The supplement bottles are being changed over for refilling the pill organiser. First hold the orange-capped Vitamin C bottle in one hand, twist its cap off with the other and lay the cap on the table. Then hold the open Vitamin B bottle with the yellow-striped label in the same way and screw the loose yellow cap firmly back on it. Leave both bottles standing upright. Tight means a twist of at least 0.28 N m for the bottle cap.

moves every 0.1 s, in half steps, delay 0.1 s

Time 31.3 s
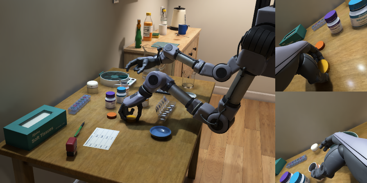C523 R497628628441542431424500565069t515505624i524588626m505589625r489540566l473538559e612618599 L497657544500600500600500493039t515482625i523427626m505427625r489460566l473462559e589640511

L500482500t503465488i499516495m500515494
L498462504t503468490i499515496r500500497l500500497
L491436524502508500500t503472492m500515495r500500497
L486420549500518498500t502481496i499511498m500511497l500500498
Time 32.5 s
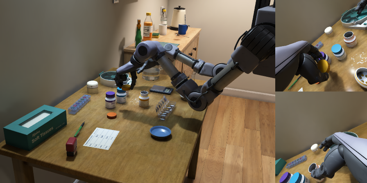C523 R497628628441542431424500565069t515505624i524588626m505589625r489540566l473538559e612618599 L490629570501600500591499458038t515480624i523428626m505427625r488458556l472461552e572626533

Lt501486498l500499499
Li500507498m500507498
B499498503
Li500507499 B495489511
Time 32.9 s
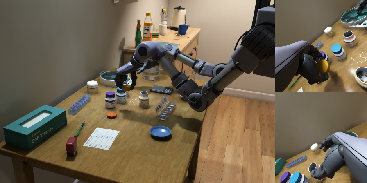C523 R497628628441542431424500565069t515505624i524588626m505589625r489540566l473538559e612618600 L490629570501600500591499458037t515480624i523428625m505427625r488457556l472460551e572626533

B490477523
B484464536
B480453546
B477445554
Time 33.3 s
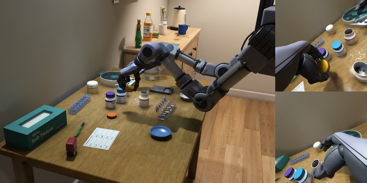C523 R500628623446542427420500560069t515505624i524588626m505589625r489540566l473538559e618618604 L498629564501600501594499465037t515480624i523428626m505427625r488457556l472460551e585626534

L502500502t501488498i500506499m500506499 B475440558
B475439559
Li500505499 B475440559
Lt501489498 B478446554
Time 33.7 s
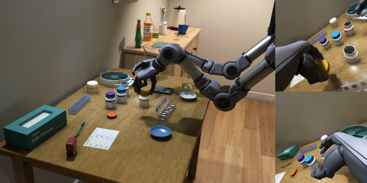C523 R510628612459542419411500545069t515505624i524588626m505589625r489540566l473538559e630618613 L518629554501600501598499481038t515480624i523428626m505427626r488457556l472460551e608626539

B480453547
Lt500490498m500505498 B484463537
B488474527
Lt500489498 B494487514
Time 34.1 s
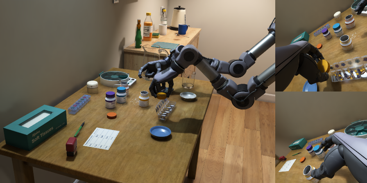C523 R519628605470542415406500534069t515505624i524588626m505589625r489540566l473538559e636618620 L534629548501600501600499494038t515481624i523428626m505427625r488457556l472460551e624626544

Lt501487498m500506498
Lt502486498i500506499m500507498
Li500507499
Lt502486497
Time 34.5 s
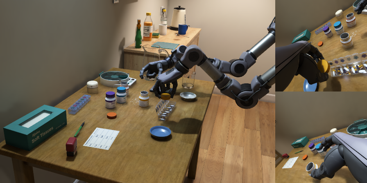C523 R519628604471542414405500532069t515505624i524588626m505589625r489540566l473538559e636618620 L535629547501600501600499495038t515480624i523428626m505427625r488457556l472460551e624626544

hold
hold
R497504497 L496500505500496500500t501488498i500506499
R491530478500498500500 L476498525500478500500
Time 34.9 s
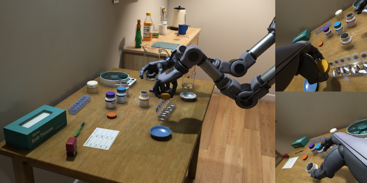C523 R519628604471542414405500532069t515505624i524588626m505589625r489540566l473538559e636618620 L535629547501600501600499495037t515480624i523428626m505427625r488457556l472460551e624626545

R483556458 L456496552500460500500
R478568448500498500500 L443494569500450500500t501486497i500507498
R477570445500496500500 L439492574497446501500t501484497i500508498m500508498
R479568441 L440492572497446501500t501482496i500509498m500509497
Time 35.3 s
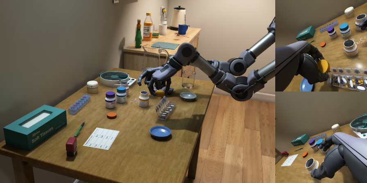C523 R516639596472542414405500531069t515505624i524588626m505589625r489540566l473538559e633614619 L526628558501600501597498524037t515480624i523428625m505427625r488457556l472460551e619616558

R479562441 L439492574499448502500t502480495i499510498m500510497
R485546454 L444494567499450502500t502479495
R490530469 L448494562499452502500
R495518485 L465496543499468502500
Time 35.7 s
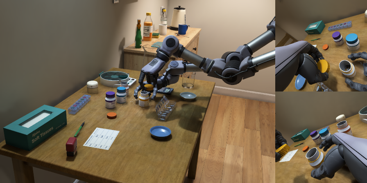C523 R512651584473542413405500530069t515505624i524588626m505589625r489540566l473538559e625604619 L512627574501600500579500561037t515480624i523428625m505427625r488457556l472460551e608598566

L486498521499486502500
hold
Lt502484497i500508499m500509498
L501502498t501487498i500507499m500508498
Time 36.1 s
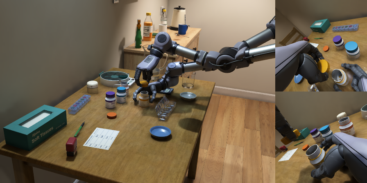C523 R512652584473542413405500530069t515505624i524588626m505589625r489540566l473538559e623602620 L511626576500600500575500566037t515480624i523428625m505427625r488457556l472460551e606593567

hold
Rt500503500i500498500m500498500 Li500506499m500507498
Rt500505500i500496500m500495500 L500504500
Rt500505500i500496500 L500506500t501487498
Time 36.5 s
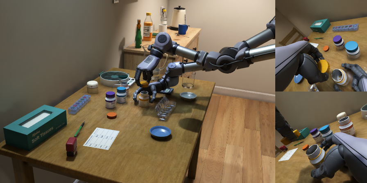C523 R512652584473542413405500530065t515507624i524587626m505587625r489540566l473538559e623601620 L511627576500600500575500566037t515480624i523428626m505427625r488457556l472460551e606593567

Rt500505500i500495500m500495500 L500508500
Rt500504500i500495500m500495500 L500508500m500506498
Rt500504500i500495500m500495500 L500508500t501488498
Rt500504500i500495500m500495500 L500506500
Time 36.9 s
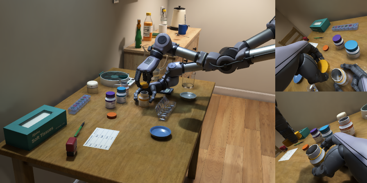C523 R512652584473542413405500530054t515512624i524581626m505581625r489540566l473538559e623602620 L511628576500600500575500566038t515480624i523428626m505427625r488457556l472460551e606593567

Rt500504500i500495500m500495500 L500506500
Rt500504500i500495500m500495500 L500506500
Rt500499500i500495500m500498500 L500506500
Rt500510499i500496499m500496499r500500499 L500506500
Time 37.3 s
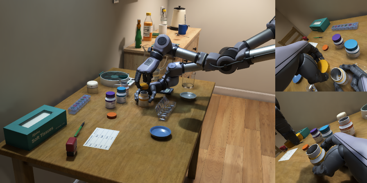C523 R512652584473542413405500530048t515513625i523576626m505576625r489540566l473538559e623602620 L511630576500600500575500566038t515480624i523428626m505427625r488457556l472460551e606594567

Rt501526495i499490498m500490497r500500497l500500498 L500506500
Rt503540488i499483496m500483494 L500506500
Rt504539488i499481496m500482494r500500497l500500497
Rt504540487i498479495m500479493r500500497
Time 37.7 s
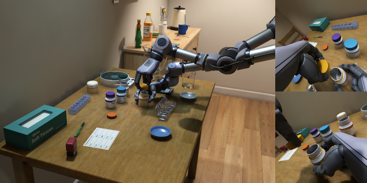C523 R512652584473542413405500530044t515517624i523575625m505576625r489540563l473538557e623601620 L511631576500600500575500566038t515480624i523428626m505427625r488457556l472460551e606594566

Rt504539487l500500498
Rr500500497l500500498
Rr500501497l500500498
hold
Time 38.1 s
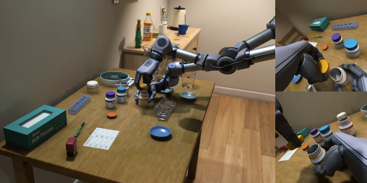C523 R512652584473542413405500530043t515517624i523575625m505576625r489540559l473538555e623601620 L511631576500600500575500566038t515480624i523428626m505427625r488457556l472460551e606594566

R503500499r500501497l500501498 L502500501
hold
hold
Rr500501499l500501498
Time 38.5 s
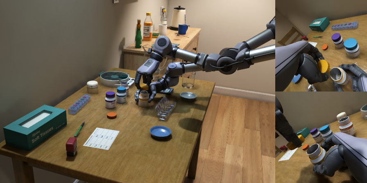C523 R512652584473542413405500530043t515517624i523575625m505576625r488541556l473539553e624603620 L511631576500600500575500566038t515480624i523428626m505427625r488457556l472460551e606594567

hold
L502500501
L504512518
L507530545
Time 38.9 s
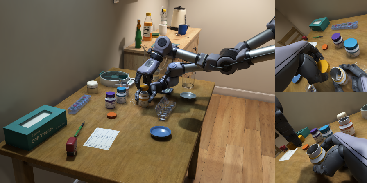C523 R512652583473542413405500530043t515517624i523575625m505576625r488542556l472540551e624603620 L511631577500600500575500566038t515480624i523428626m505427625r488457556l472460551e607594567

L507534545
L504528525t502487498
L501516504
L500506500
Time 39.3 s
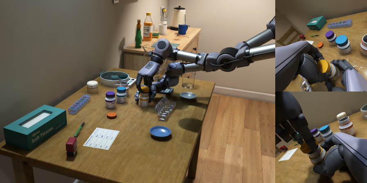C523 R512652584473542413405500530043t515517624i523575625m505576625r488542556l472540551e624603620 L512637584500600500575500566038t515480624i523428626m505427625r488457556l472460551e607592569

hold
hold
L500500500
L500504500
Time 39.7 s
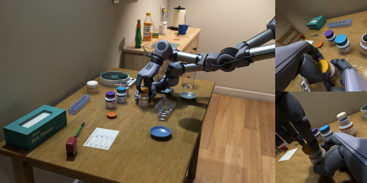C523 R512652583473542413405500530043t515517624i523575625m505576625r488542556l472540551e624603620 L512637584500600500575500566038t515480624i523428626m505427625r488457556l472460551e607592569

L500508500
L500510500
L500510500
L500500500t501487498
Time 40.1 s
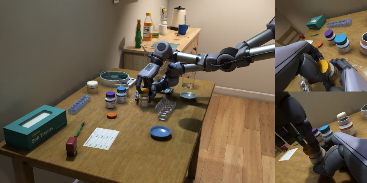C523 R512652583473542413405500530043t515517624i523575625m505576625r488542556l472540551e624603620 L512638584500600500575501566037t515480624i523428626m505428625r488457556l472460551e607592569

Lt501484497i500507499m500507498
hold
hold
hold
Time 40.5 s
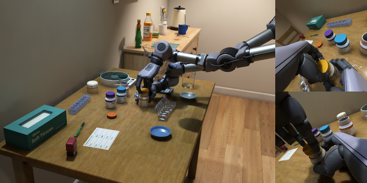C523 R512652584473542413405500530043t515517624i523575625m505576625r488542556l472540551e624603620 L512638584500600500575500566037t515480624i523428626m505428625r488457556l472460551e607592569

hold
Lt501485497
L500502500t501487498i500505499m500506499
Li500505499
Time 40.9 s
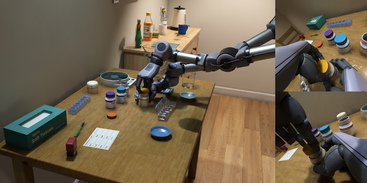C523 R512652584473542413405500530043t515517624i523575625m505576625r488542556l472540551e624603620 L512638584500600500575500566037t515480624i523428626m505428625r488457556l472460551e607592569

L500504500i500505499
Lt501486497i500506499m500507498
Lt500487497i500506499
Lt500486497
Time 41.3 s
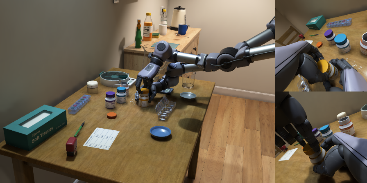C523 R512652583473542413405500530043t515517624i523575625m505576625r488542556l472540551e624602620 L512638584500600500575501566037t515480624i523428626m505427625r488457556l472460551e607592569

Lt501483497i500508499m500508498
L503500499t502481496i500509498m500509497
Lt502480495i500509498
L500500500t502481496
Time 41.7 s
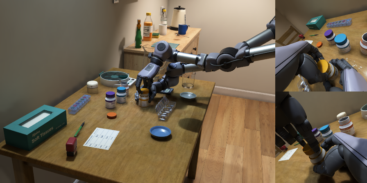C523 R512652583473542413405500530043t515517624i523575625m505576625r488542556l472540551e624603620 L512638584500600500575501566037t515480624i523428626m505427625r488457556l472460551e607592569

L496498501t501485497i500507499m500508498
L497498501t501488498i500506499m500507499
L497500501i500506499
Li500506499
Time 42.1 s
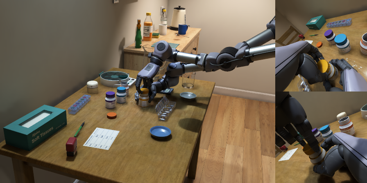C523 R512652583473542413405500530043t515517624i523575625m505576625r488542556l472540551e624603620 L512638584500600500575500566037t515480624i523428626m505427625r488457556l472460551e606591569

L500504500i500506499
hold
L500506500
Rt505539487r500501500l500501500 Lt501488498i500505499m500506498
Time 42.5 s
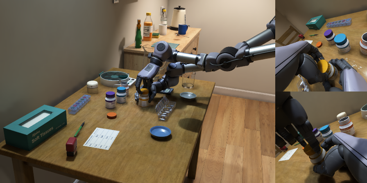C523 R512652583473542413405500530043t515517624i523575625m505576625r488542556l472540551e624602620 L512639584500600500575500566038t514480624i523428626m505427626r488457556l472460551e606591569

L500504500i500505499
L500504500i500505499
Li500505499
L500504500501500498500
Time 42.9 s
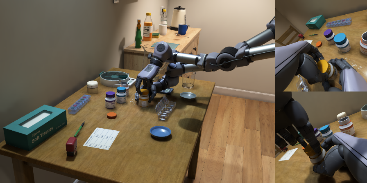C523 R512652584473542413405500530043t516517624i523575625m505576625r488543556l472540551e624603620 L512640584500600500575500566038t514480624i523428626m505427625r488457556l472460551e606591569

hold
L500504500
L500504500t502487498i500506499m500507498
L500506500i500506499
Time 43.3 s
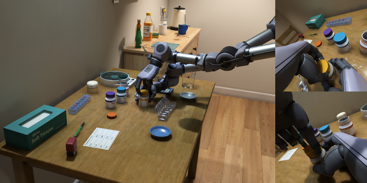C523 R512652584473542413405500530043t516517624i523575625m505575625r488543556l472540551e624602620 L512640584500600500575500566038t514480624i523428625m505427625r488457556l472460551e606591569

Lt502485497i500507499m500508498
L502508501t502482497i500507499
Lt502480496i500508499m500509498
L502506501
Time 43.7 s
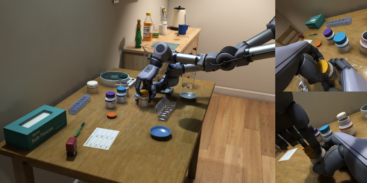C523 R512652584473542413405500530043t516517624i523575625m505575625r488543556l472540551e624602620 L511640584500600500575500566037t514480624i523428625m505427625r488457556l472460551e606591569

L502506501498500499500t503482496i500508498
L504504499t503483496i500507498
L500500500500500500500t503484497m500508498
Li500507499
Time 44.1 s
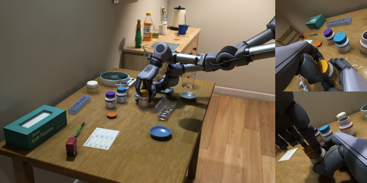C523 R512652584473542413405500530043t516517624i523575625m505575625r488543556l472540551e624602620 L512640584500600499575500566037t515480624i523428625m505427625r488457556l472460551e606591569

R500500500 Li500507499
hold
hold
L500502500500534500500
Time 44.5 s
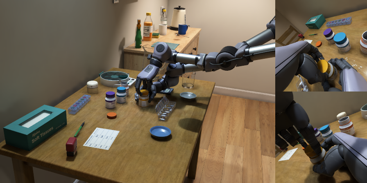C523 R512652584473542413405500530043t516517624i523575625m505576625r488543556l472540551e624602620 L511640584500600499575500566037t515480624i523428625m505427625r488457556l472460551e606590569

L500502500500566500500
Rt502539487m500480494 L503504499501586498500
L501504498501598498500
L499502497502604501500
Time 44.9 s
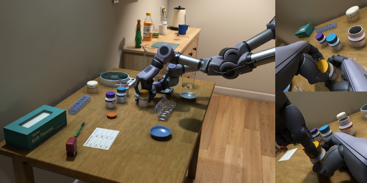C523 R512652584473542413405500530043t516517624i523575625m505576625r488543556l472540551e624602620 L512640584501600499597499525037t516480624i523428625m505428625r488457556l472460551e612604565

L501504498502608501500t500484497i500507499
L500504500502606501500
L498502499500606500500
L498504499501606498500
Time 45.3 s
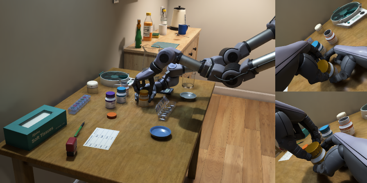C523 R512652584473542414405500530043t516517624i523575625m505576625r488543556l472540551e624602620 L512641584500600499588499452037t516481624i523429625m505429625r488457556l472460551e608606556

L498504499503608499500
L499502497504584499500
L501502498504544499500t498484497i500505499m500505498
Li500505499
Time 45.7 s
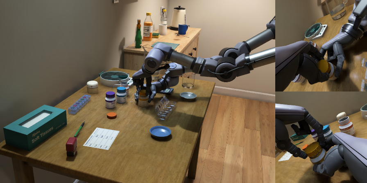C523 R512652584473542414405500530043t516518624i523576625m505576625r488543556l472540551e624602620 L511641584500600500540500409037t516481625i523429626m505429625r488457556l472460551e598594549

L502502501500502500500i500505499
Lt498483497i500506499m500507498
Lt499481496i500507499
L500500500i500507499
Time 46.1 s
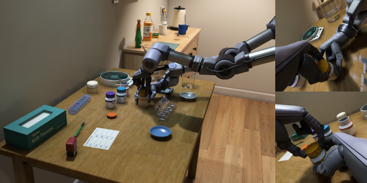C523 R512652584473542414405500530043t516518624i523576625m505576625r488543556l472540551e624602620 L512641584500600499540499408037t515481624i523429625m505428625r488457556l472460551e598594549

Lt499482496i500507499
Li500507499
hold
Lt500489498i500504499m500505499
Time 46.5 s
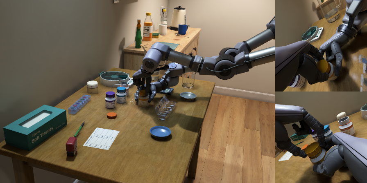C523 R512652584473542414405500530043t516518624i523576625m505576625r488543556l472540551e624602620 L512641584500600500540499408037t515480624i523428626m505428625r488457556l472460551e598594549

L498500499500498500500t500498500i500501500m500501500
L498500499500496500500t500501500i500499500m500499500
L498500499500496500500
L498500499500488500500t499500500i500499500m500499500
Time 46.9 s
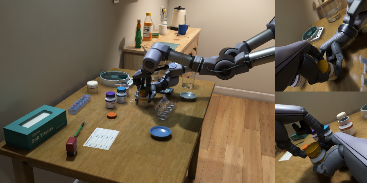C523 R512652584473542413405501530043t516518624i523576625m505576625r488543556l472540551e624602620 L512641584500600500541500409041t516483625i523427626m505427625r488457556l472460551e598595549

L500500500500470500500t499500500i500499500m500498500
L501500503500444500500t499503500i500496500m500496500
L501502503500416500500t500506500i501491500m500494500r500502504l500501503
L500502500500394500500i501493500m500495500r500503506l501502505
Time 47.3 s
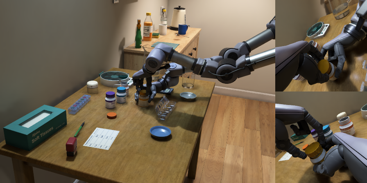C523 R512652583473542413405500530043t515517624i523575625m505576625r488543556l472540551e624602620 L511640584500600500565499424045t515485625i523424626m505424625r488457556l472460551e605604553

L500500500498384499500t500502500i500497500r500503507l501502506
L499498502497384501500t500499500r500501506l500501505
L501500503497382501500r500500504l500501504
L501500503497388501500r500499503
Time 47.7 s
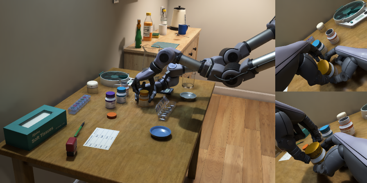C523 R512652584473542413405500530043t515517624i523575625m505576625r488543556l472540551e624602620 L512641584501600500600499505052t515487625i524420626m505420625r489460564l473462558e612606563

L499498502497398501500
L497498501497408501500r500500501
L500500500497434501500
L501498498497468501500
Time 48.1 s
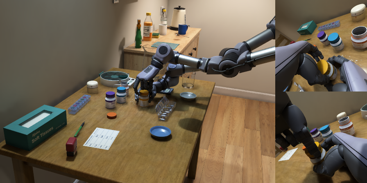C523 R512652584473542413405500530043t515517624i523575625m505576625r488543556l472540551e624603620 L511641584501600500580499560052t515487625i524420626m505420625r489460566l473463559e606592569

hold
hold
L500500500500500500500i500501500
L502500501500502500500t500496500i500504500m500504500
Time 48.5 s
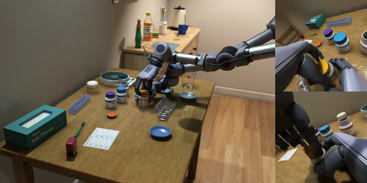C523 R512652584473542413405500530043t515517624i523575625m505576625r488543556l472540551e624603620 L511640584500600499575500566052t515487625i523420626m505420625r489460566l473463559e606590569

L502500501500504500500t500495500i499506500m500505500
L504502499500504500500t500495500i499506500m500505500
L502500501500508500500t500495500i499506500m500505500
L502500501500524500500t500496500m500505500
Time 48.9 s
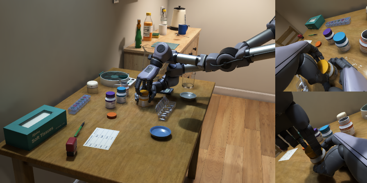C523 R512652584473542413405500530043t515517624i523575625m505576625r488543556l472540551e624603620 L512641584500600499577500564042t515482625i523426626m505425625r489460566l473463559e607593569

L502500501500546500500t500500499m500501500
L503502499501576498500t501486497i499509498m500506498r500500499l500499499
L501502498501602498500t501473493i499515496m500511496r500500497l500500498
L501502498501614498500t502470491i499517495m500514495l500500497
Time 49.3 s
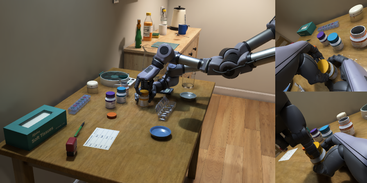C523 R512652584473542413405500530043t515517624i523575625m505576625r488543556l472540551e624603620 L512641584501600499596499528038t516480624i523428626m505427625r489460566l473462559e613605565

L501502498502616501500t501472493i499517496r500500497
L500500500502618501500t502474493i499516496m500513496r500500497l500500498
L500500500502618501500t502476494i499515497m500512497l500500498
L500500500501616498500t501483497i499510498m500508498r500500497l500500498
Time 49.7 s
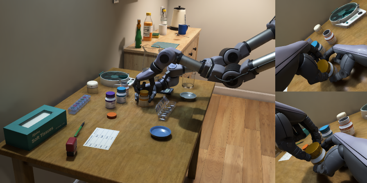C523 R512652584473542414405500530043t515517624i523575625m505576625r488543556l472540551e624603620 L512641584500600499580499441037t515480624i523429626m505428625r489460561l473463555e608606555

L500500500503610499500t501489498i499507499m500505499r500499497l500500498
L500498500503570499500t501492499i500505499m500503499l500499498
Lr500499497l500499498
L502500501503506499500t500490499i500507499m500504499r500499498
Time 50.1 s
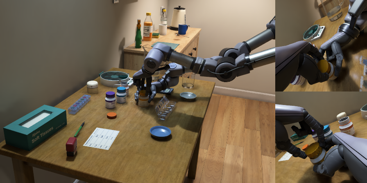C523 R512652584473542414405500530043t515517624i523575625m505576625r488543556l472540551e624603620 L512641584499600499540499408038t515481624i523428626m505428625r488459558l473462553e598595549

Lt500486497i499508498m500506498l500499499
Lt500484497i499509498r500499499l500499499
Lt500488498i500507499m500505499
L500500500500498500500t500496500i500502500m500502500
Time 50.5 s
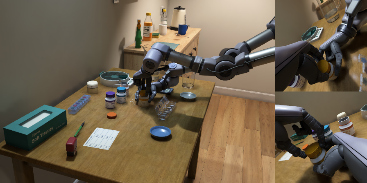C523 R512652584473542414405500530043t515517624i523575625m505576625r488543556l472540551e624603620 L512641584500600500539500408038t515481624i523428626m505428625r488458556l472461552e598595549

L500500500500496500500t500501500i500499500m500499500r500501501l500501501
L500500500500494500500t500501500
L500500500500492500500t500501500i500499500m500499500
L500500500500476500500t500501500i500499500m500499500
